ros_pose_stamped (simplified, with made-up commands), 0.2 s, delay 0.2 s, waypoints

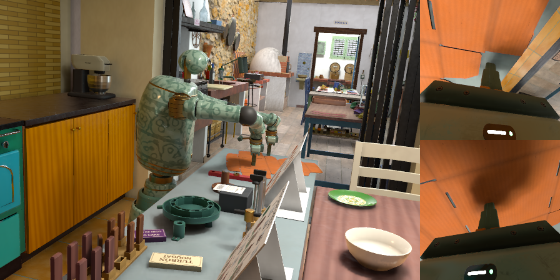R 493 16 795, 2 21 -98, 3 98 21, 0. L 609 269 793, 0 13 -99, 3 99 13, 0. Base. Camera 226 -2148 1372, 1 98 -21, 100 0 7
right_pose: {position: {x: 0.4929, y: 0.0160, z: 0.7951}, orientation: {x: 0.016, y: 0.994, z: 0.107, w: 0.007}}
right_gripper: {position: 0.0000}
left_pose: {position: {x: 0.6093, y: 0.2691, z: 0.7931}, orientation: {x: -0.013, y: -0.998, z: -0.067, w: 0.001}}
left_gripper: {position: 0.0000}
base: {forward: 0.0000, left: 0.0000, turn_left: 0.000}

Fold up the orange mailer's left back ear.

right_pose: {position: {x: 0.4939, y: 0.0152, z: 0.7849}, orientation: {x: 0.018, y: 0.995, z: 0.103, w: 0.003}}
left_pose: {position: {x: 0.6108, y: 0.2649, z: 0.7846}, orientation: {x: -0.013, y: -0.998, z: -0.067, w: 0.001}}
base: {forward: -0.0002, left: 0.0002, turn_left: -0.001}
